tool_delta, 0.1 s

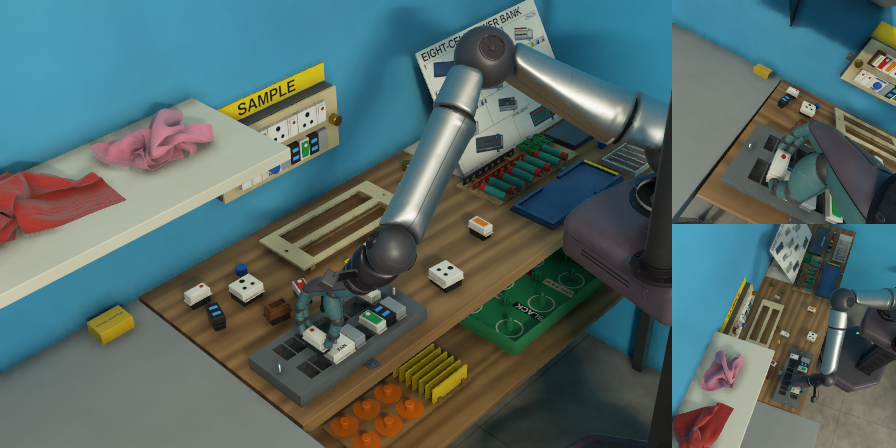R -88 1057 1188, -19 97 -18, -68 0 73, 40, tips 16 20 124, 24 75 125, 6 76 125, -10 43 56, -22 42 51. Base. Camera 1148, -3 57 82, 100 5 0

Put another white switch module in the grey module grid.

R500500501499501500485t502517496i499491498m500492498r500499500l500500500 B500500500
